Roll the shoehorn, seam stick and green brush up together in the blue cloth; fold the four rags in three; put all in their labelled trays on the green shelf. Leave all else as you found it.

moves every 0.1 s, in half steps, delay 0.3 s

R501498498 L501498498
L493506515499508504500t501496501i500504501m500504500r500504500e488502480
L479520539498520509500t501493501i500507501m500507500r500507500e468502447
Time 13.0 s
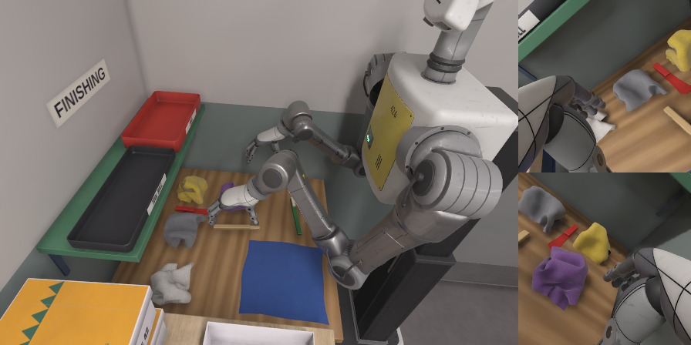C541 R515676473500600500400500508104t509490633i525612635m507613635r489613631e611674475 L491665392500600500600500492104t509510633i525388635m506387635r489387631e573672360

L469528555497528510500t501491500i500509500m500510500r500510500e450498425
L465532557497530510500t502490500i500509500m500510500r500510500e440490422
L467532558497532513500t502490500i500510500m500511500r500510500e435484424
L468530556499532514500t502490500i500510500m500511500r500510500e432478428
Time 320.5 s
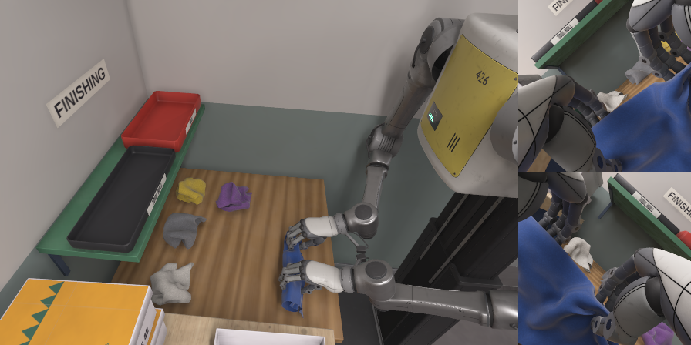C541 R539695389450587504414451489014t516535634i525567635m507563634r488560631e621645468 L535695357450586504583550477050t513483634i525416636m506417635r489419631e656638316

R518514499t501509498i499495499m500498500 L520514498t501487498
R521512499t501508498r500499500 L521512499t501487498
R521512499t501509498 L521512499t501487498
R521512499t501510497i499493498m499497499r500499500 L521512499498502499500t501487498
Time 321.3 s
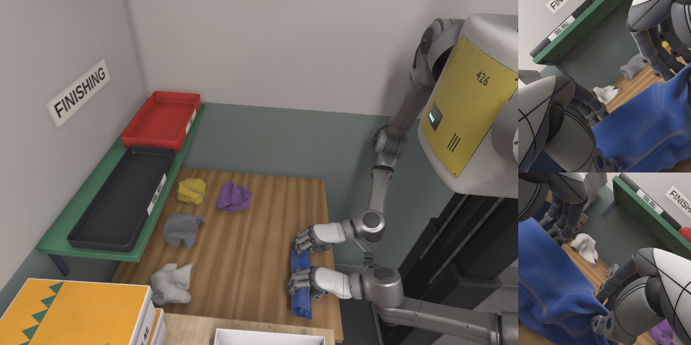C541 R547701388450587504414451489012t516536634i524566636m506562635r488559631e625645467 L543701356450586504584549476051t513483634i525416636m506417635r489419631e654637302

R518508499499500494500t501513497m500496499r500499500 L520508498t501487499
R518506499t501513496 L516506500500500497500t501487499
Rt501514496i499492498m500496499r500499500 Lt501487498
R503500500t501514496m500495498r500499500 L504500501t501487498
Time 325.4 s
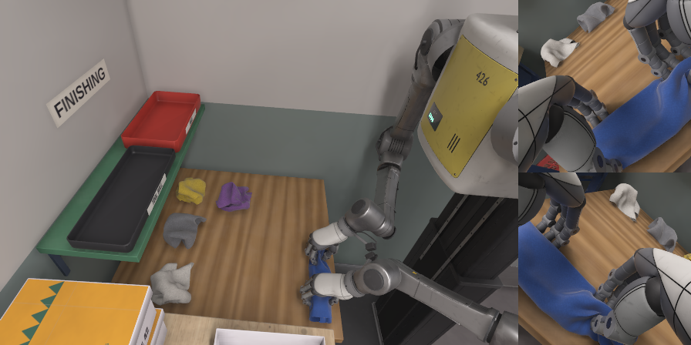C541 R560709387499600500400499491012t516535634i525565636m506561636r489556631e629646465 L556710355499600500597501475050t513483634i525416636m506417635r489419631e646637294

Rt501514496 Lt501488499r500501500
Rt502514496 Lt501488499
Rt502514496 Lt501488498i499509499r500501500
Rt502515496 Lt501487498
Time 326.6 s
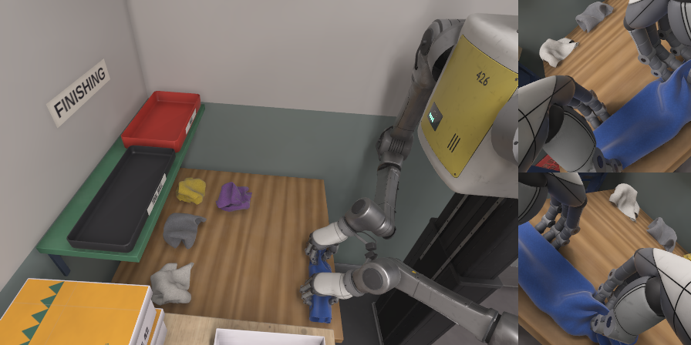C541 R560708387499600500400499491012t516535635i525565636m506561636r489556631e629646465 L556709355500600500597500475050t513483634i525416636m506418635r489421631e646637294

Rt498486500i500515500m500521501r500524500 Lt498510500i500490500m500488500r500485500
Rt497484500i500515500m500516500r500518500 Lt498511500i500491500m500490500
R502498501498500499500t498490500i500508500r500511500
Rm500502499 Lt500502500
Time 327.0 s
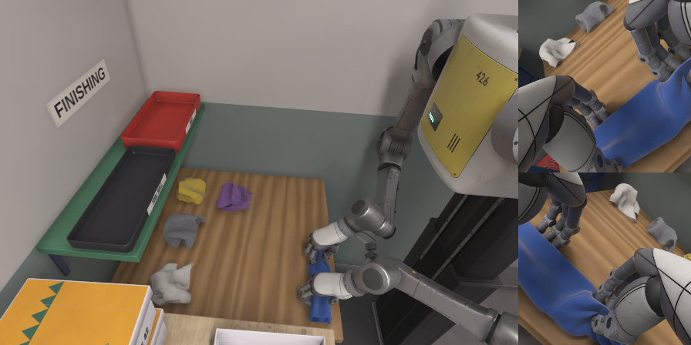C541 R560709387499600500400499491015t516535634i525568636m506565635r489563632e629646465 L557710355500600500597500475052t513483634i525414636m506415635r489416632e646637294

hold
hold
hold
R501496498 L503496500
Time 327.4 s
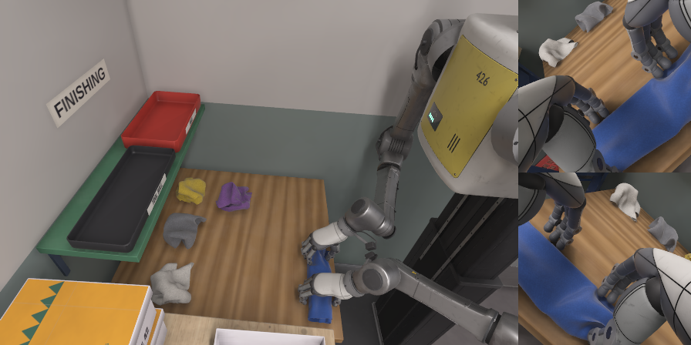C541 R560709387500600500400500491045t514520634i525581636m506581635r488581632e629646465 L557710355500600500597500475072t511493634i525405636m506405635r489405631e646637294

R501484498 L503484500
R502470501 L502470501
R502456501 L502458501e498494486
R500448503502500501500 L500448500m500502500r500502500e498494483
R496452502501500506500 L494448501501498506500t501496500i500504500m500506500r500506500e501494488
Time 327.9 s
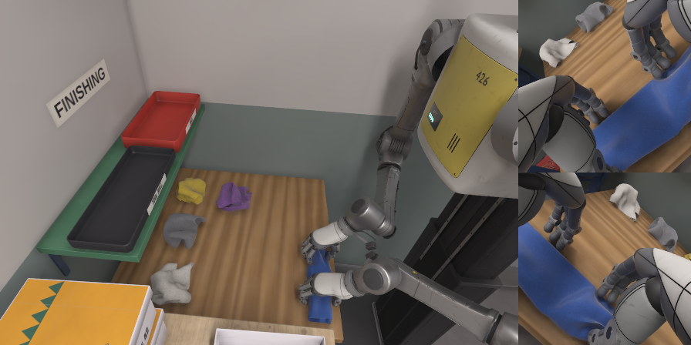C541 R560707386500600500400500491045t514520634i525581636m506581635r488581632e629646465 L557709355500600500597500475072t511493634i525405636m506405635r489405631e646637294

R489458504500500510500 L487452500503498510500t501493500i500507500m500509500r500509500e503496492
R477462507500500513500 L474452500503500512500t502490500i500510500m500505500r500505500e497498495
R465462508499500514500 L462452500503500512500t500497500i500504500m500505500r500505500
R456466511497500513500 L449452500503500512500t500497500i500504500
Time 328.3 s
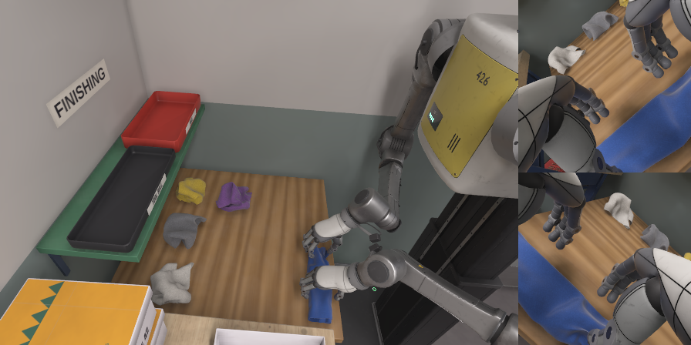C541 R560699387499600500400499491045t514520634i525581636m506581635r488581632e630645466 L556700355499600500597501475071t511493634i525405636m506406635r489406631e646636291

R454470512499500512500e472498513 L449456500504500511500t500500499m500501500
R471482508499500507500 L467472500502500507500t500494499i500504499m500501500
R492494504 Lt500499500i500501500
L502498501t500499500i500501500
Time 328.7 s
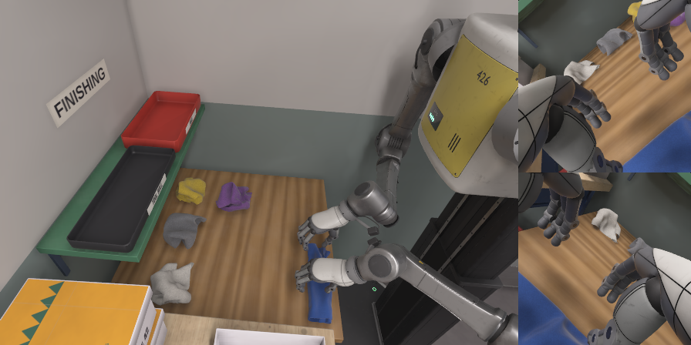C541 R553690388489599499401489491045t514520634i525581636m506581635r488581632e628645468 L548689355489599503596511475054t513485634i525414636m506415635r489415631e643636290

R504498501 Li500499500
hold
hold
hold
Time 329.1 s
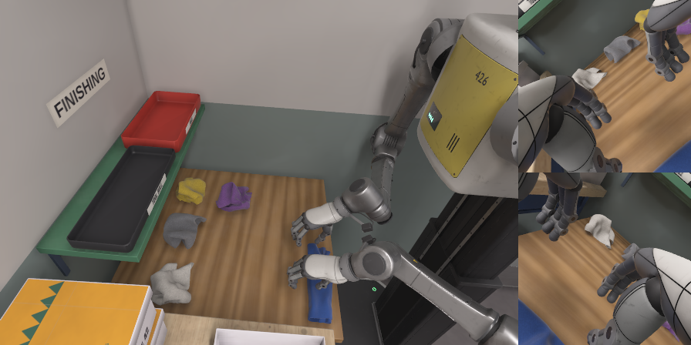C541 R549688389486599498401486491045t514520634i525581636m506581635r488581632e625645469 L543686355487599504596514476050t513482634i525417636m506416635r489416631e641637290

B502500500
B503500500
B505500500
B506500500
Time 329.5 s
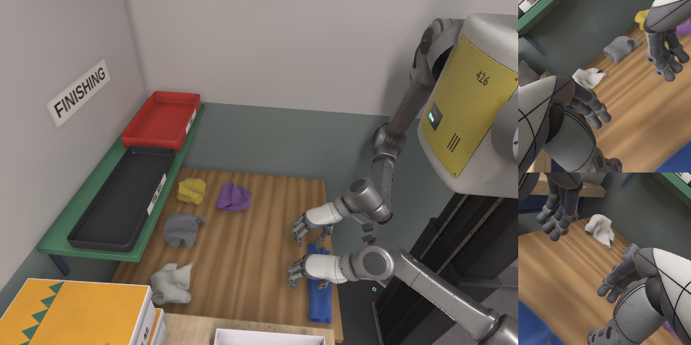C541 R549688389486599499401486491045t514520634i525581636m506581635r488581632e625645469 L544686355487599504596514476050t513482634i525416635m506416635r489416631e641637290

B508500500
B509500500
B509499500
B510499500
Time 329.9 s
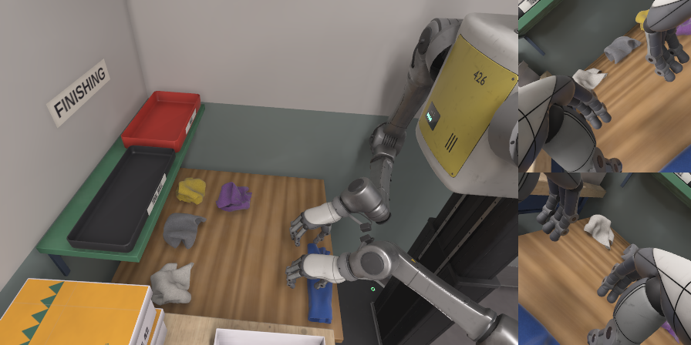C541 R547688390486599499401486491045t514520634i525581636m506581635r488581632e623645469 L542686355486599504596514476050t513482634i525416635m506416635r489416631e639637290

B511500500
B511500500
B510500500
B510500500
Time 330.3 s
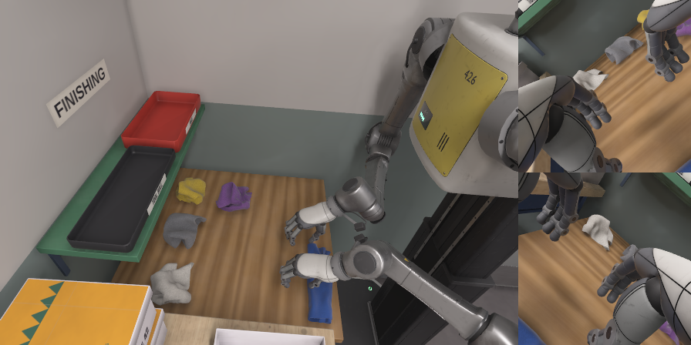C541 R543688390486599499401486491045t514520634i525581636m506581635r488581632e619645470 L538686355487599504596514476050t513482634i525416635m506416635r489416631e635637290

B510500500
B509499500
B508499500
B506500500
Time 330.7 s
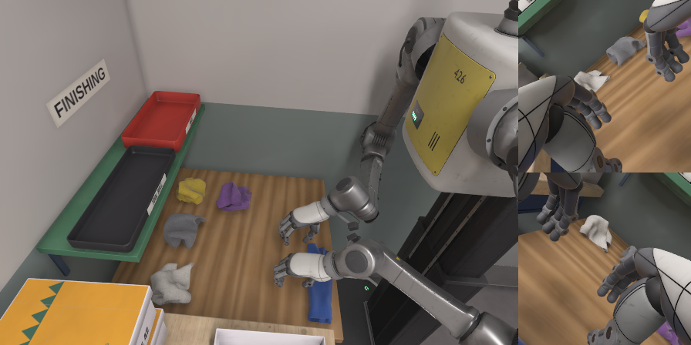C541 R539688390486599499401486491045t514520634i525581636m506581635r488581632e615645470 L534686356487599504596514476050t513482634i525416635m506416635r489416631e631637291

B505500500
B504500500
hold
hold
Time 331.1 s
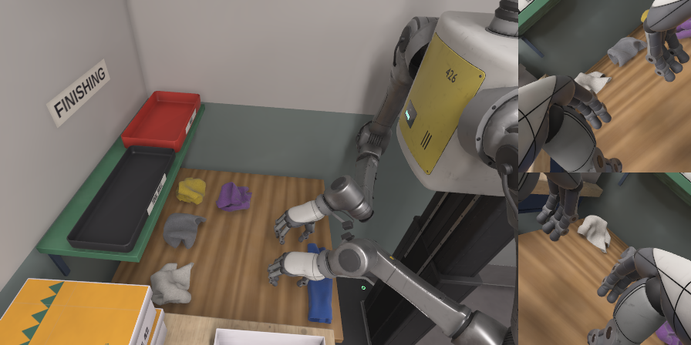C541 R536688391486599498401486491045t514520634i525581636m506581635r488581632e611645470 L530686356487599504596514476050t513482634i525416635m506416635r489416631e627637291

hold
hold
hold
hold
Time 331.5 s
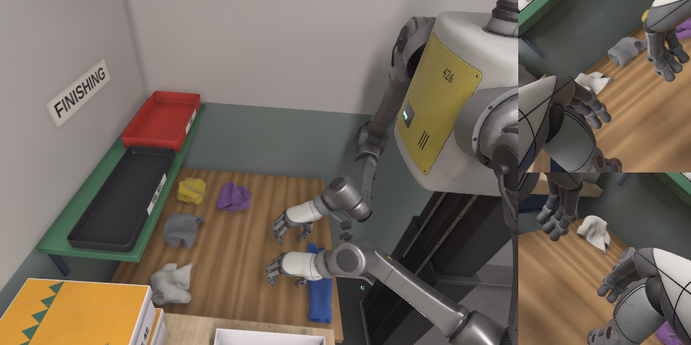C541 R534688391486599499401486491045t514520634i525581636m506581635r488581632e610645470 L529686356487599504596514476050t513482634i525416635m506416635r489416631e626637291

hold
hold
hold
hold
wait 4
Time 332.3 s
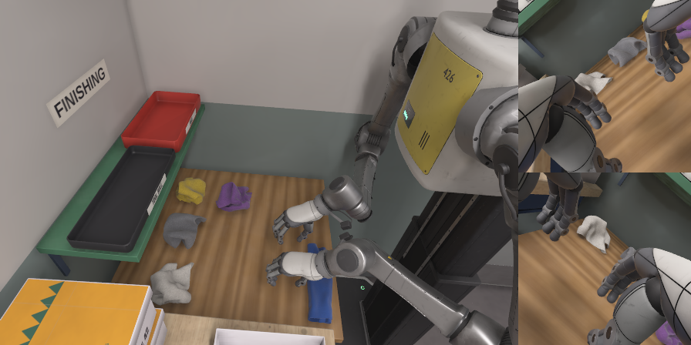C541 R535688391486599499401486491045t514520634i525581636m506581635r488581632e610645470 L529686356487599504596514476050t513482634i525416635m506416635r489416631e626637291

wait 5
R499498502
R483500509503502500500
R454502522506502499500e486502489
R419502541508504499500e479504481
R390500559510508497500e467506474
R371498576510510497500e457506471
R360496593508512496500e450504466
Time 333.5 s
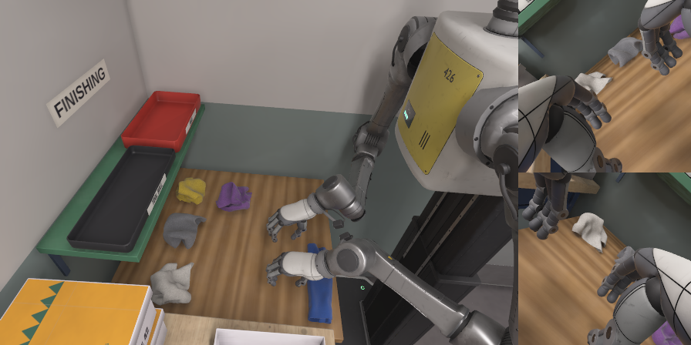C541 R528688394487599501401487491045t514520634i525581636m506581635r488581632e609645470 L529686356487599504596514476050t513482634i525416635m506416635r489416631e626637291

R363494606505512494500e449500462
R372492613502512491500e447498461
R394494612498510493500e451498462
R415496601494510495500e457498464
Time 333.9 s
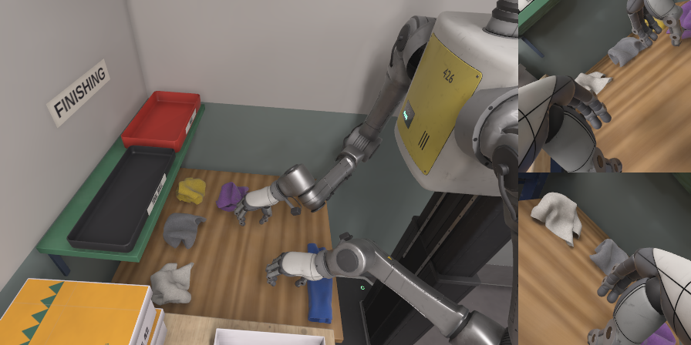C541 R500688411491599508400491498045t514520634i525581636m506581635r488581632e600646464 L529686356487599504596514476050t513482634i525416635m506416635r489416631e626637291

R435500589491508495500e462496467
R454502571491506495500e468496472
R470502550492504497500e478496480
R484502530496504499500e487498487
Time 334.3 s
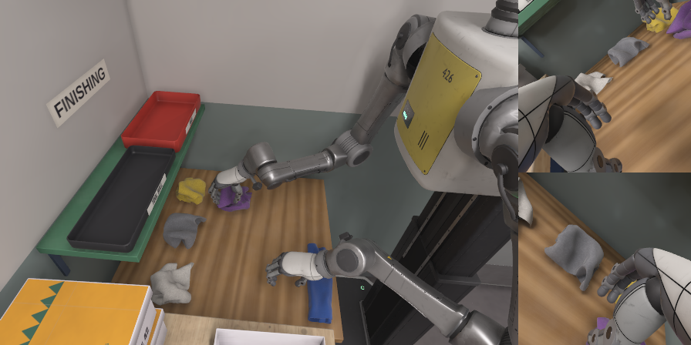C541 R479688433498600505400498505045t514520634i525581636m506581635r488581632e590645456 L529686356487599504596514476050t513482634i525416635m506416635r489416631e627637291

R494500513e495498493
Re500500497
hold
hold
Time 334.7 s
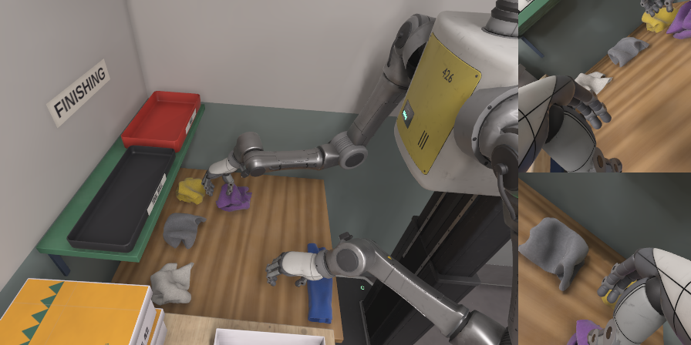C541 R473689442501600500400501508045t514520634i525581636m506581635r488581632e585645452 L529686356487599504596514476050t513482634i525416635m506416635r489416631e627637291

R500512500t500502500i500498500m500499500r500498500e499498514
R500528500t501505500i500495499m500496500r500496500e496496530
R502534501i500497499m500499500e496496538
R502534501t501508499i500495499m500498500e497494536
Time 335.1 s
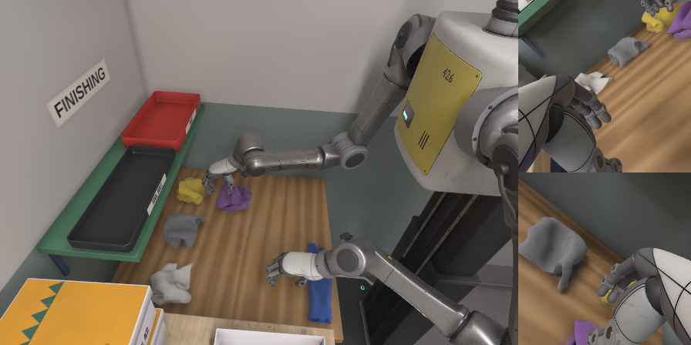C541 R473689442500600500400500508045t514520634i525581636m506581635r488581632e585645452 L529686356487599504596514476050t513482634i525416635m506416635r489416631e627637291

R504534501t500501500i500499500m500498500e496494535
R504532501t500502500m500499500e494494531
R503520500t500498500m500499500e495496519
hold
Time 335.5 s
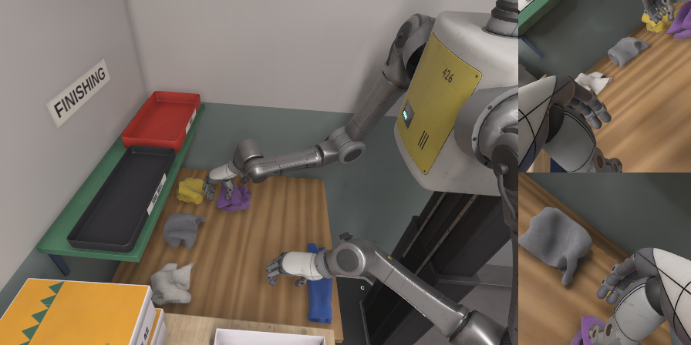C541 R473696442500600500400500508036t514525634i525577635m506579635r488577632e584644458 L529686356487599504596514476050t513482634i525416635m506416635r489416631e627637291

Rt500498500
hold
hold
hold
R500512503e494496513
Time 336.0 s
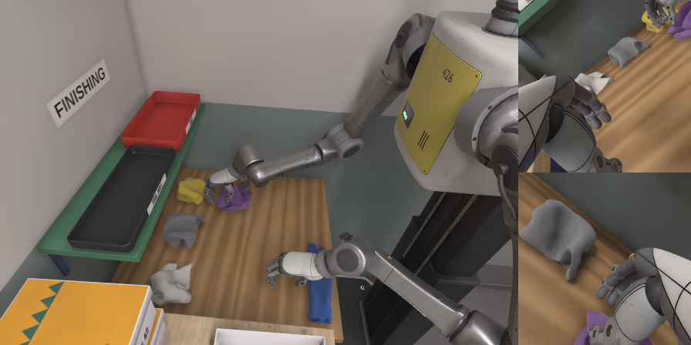C541 R473700442500600500400500508036t514525634i525576635m506577635r488577632e583643463 L529686356487599504596514476050t513482634i525416635m506416635r489416631e627637291

R502528504e493492522
R503532505e495494516
R505524504
R503516502
R503510502
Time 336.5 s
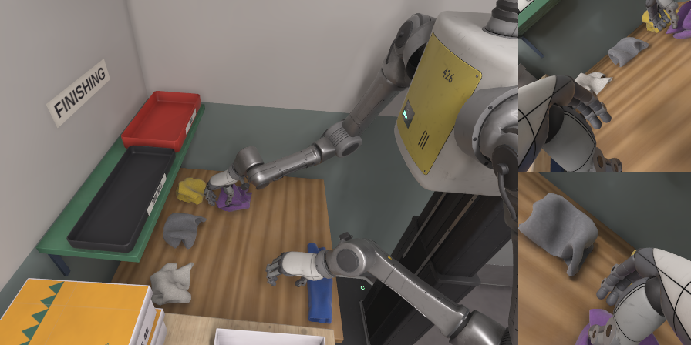C541 R473703442500600500400500508036t514525634i525576635m506577635r488577632e582642465 L529686356487599504596514476050t513482634i525416635m506416635r489416631e627637291

R502504501
hold
hold
Rt500501500m500499500r500498500
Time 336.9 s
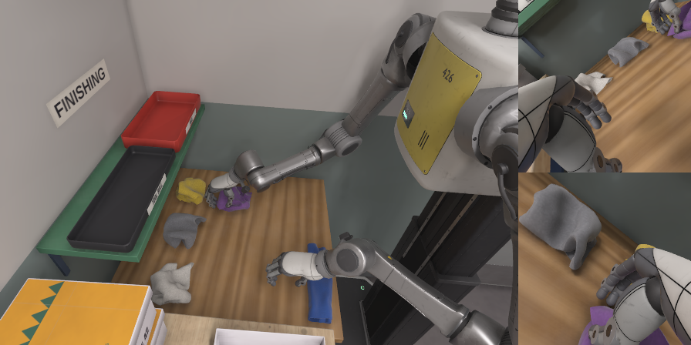C541 R474708443500600500400500508036t514525634i525576635m506577635r488577632e582642465 L529686356487599504596514476050t513482634i525416635m506416635r489416631e627637291

Rt501504500i500496500m500495500r500494500
hold
Rt501504500m500495500r500494500
Rt500503500i500496500m500496500
Rt500503500
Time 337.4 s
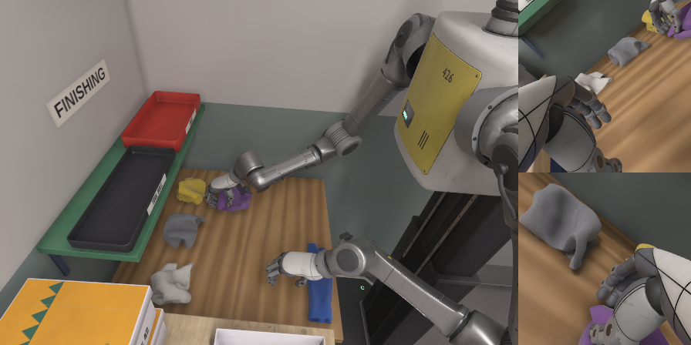C541 R474708443500600500400500508031t515527634i525574635m506574635r489573632e582642465 L529686356487599504596514476050t513482634i525416635m506416635r489416631e627637291

Rt500500501i500499500m500501500
Rt500505499i500498500m500498500r500496500
Rt501512497i499494499m500496499
Rt501517495i499491498m500494498r500496500
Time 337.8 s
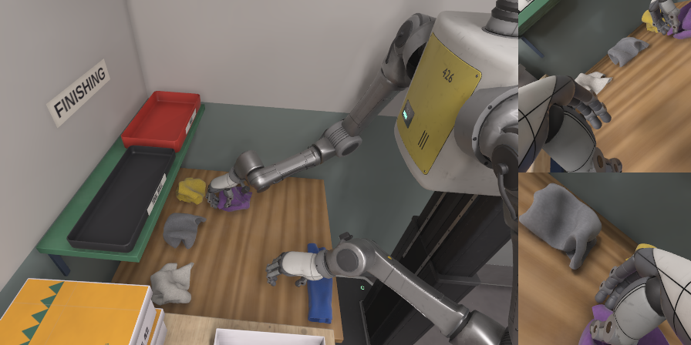C541 R474708443500600500400500508023t515531634i525570635m506569635r489569632e582642465 L529686356487599504596514476050t513482634i525416635m506416635r489416631e627637291

Rt501513496m500495498
Rt499505499i500497499m500497500r500498500
Rt498497502i500501501r500498500
Rt498494502i501502501m500500501r500497500
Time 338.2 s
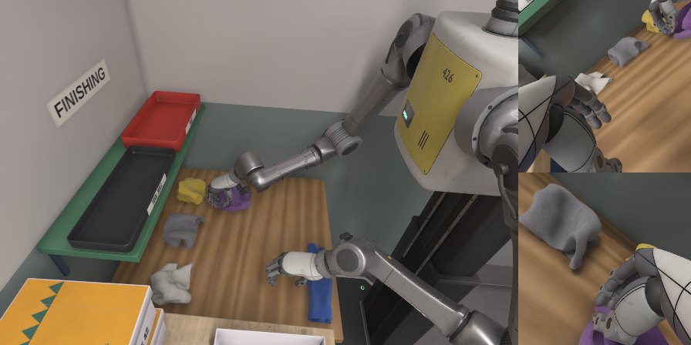C541 R474708443500600500400500508008t517541632i524564634m506566634r489565632e582642465 L529686356487599504596514476050t513482634i525416635m506416635r489416631e627637291

Rt498495502m500500501r500497500
Rt499496502m500499501
Rt499497501i500501500m500499500
Ri500501501r500498500
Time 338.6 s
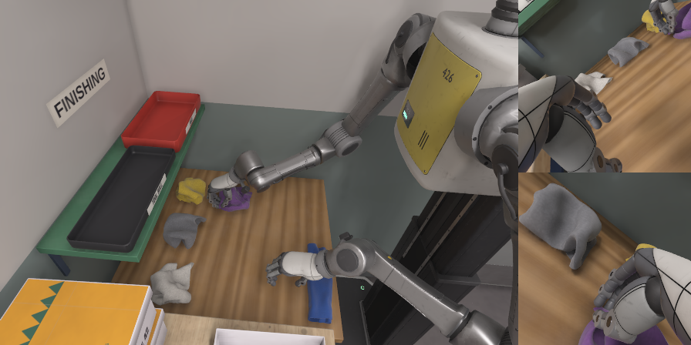C541 R474708443500600500400500508004t518543632i524562634m506563634r489562632e582642465 L529686356487599504596514476050t513482634i525416635m506416635r489416631e627637291

hold
Rt500499501
R502502501
R502506501t500499500
R502506501r500499500
hold
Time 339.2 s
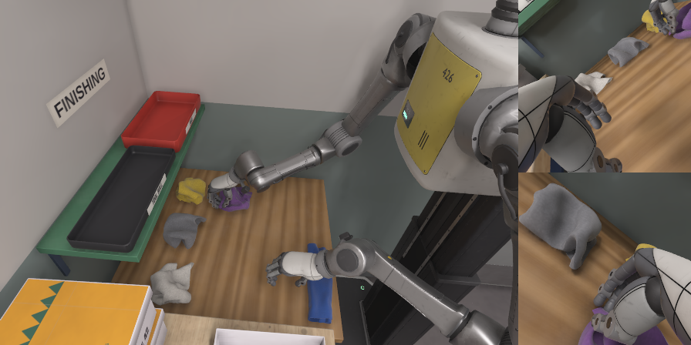C541 R474708443500600500400500508009t517538634i525564635m506563635r489559632e582642465 L529686356487599504596514476050t513482634i525416635m506416635r489416631e627637291

R503500500
Rm500499500
Rt500505499i500497499m500498500
Rt501511497i499494498m500496499
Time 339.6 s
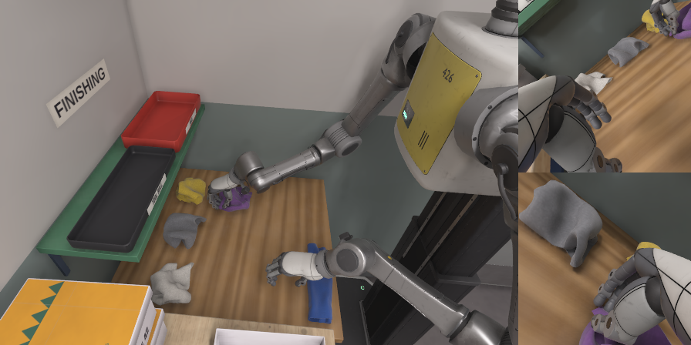C541 R474709443500600500400500508010t516537634i525564635m506563635r489558632e582642465 L529686356487599504596514476050t513482634i525416635m506416635r489416631e627637291

Rt501516495i499491497m500496498
Rt501512496i499494498
Rt500507497m500497499
Rt500507498i499496499
Rt500507498
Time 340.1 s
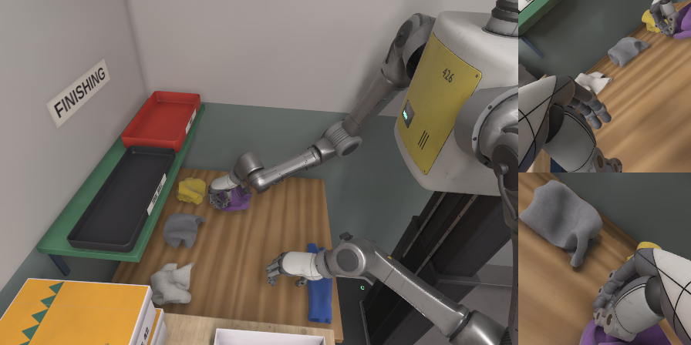C541 R474709443500600500400500508000t518546631i524559633m506560634r489558632e582642465 L529686356487599504596514476050t513482634i525416635m506416635r489416631e627637291

Rt500507497m500497499r500499500
Rt500508497i500495498m500496499r500498500
R502492501t500508497
R503484502t500508497
R505476504t500508497
R506472502t500508497i499495499
R506468499500500503500t500508497
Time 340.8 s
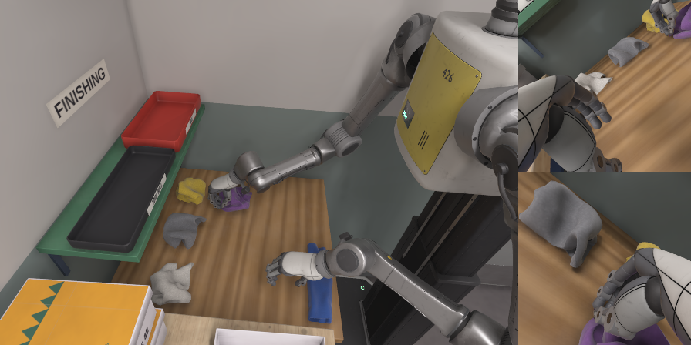C541 R474709443500600500400500508000t518547632i525558634m506559635r489556632e582642465 L529686356487599504596514476050t513482634i525416635m506416635r489416631e627637291

R507466498501500506500t500509497m500496498
R511460496499500507500t500509497i499494498r500499500
R515458494501500508500t500509497m500495499
R516454492501500508500t500509496m500495498
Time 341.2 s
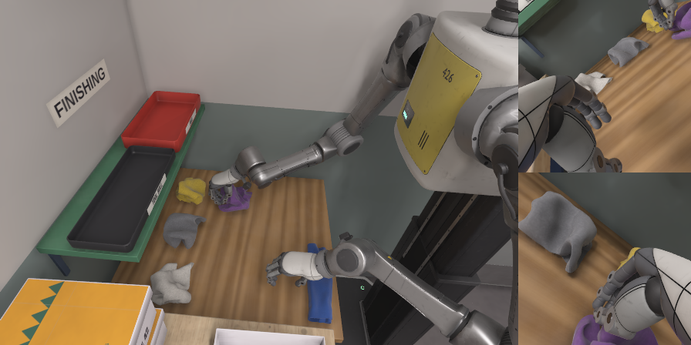C541 R475703444499600500400499508000t518547632i525558634m506559635r489556632e584642467 L529686356487599504596514476050t513482634i525416635m506416635r489416631e627637291

R516450490501500508500t500510496r500499500
R512462491t500510496i498494498m499495498
R507482495t500510496
Rt500510496
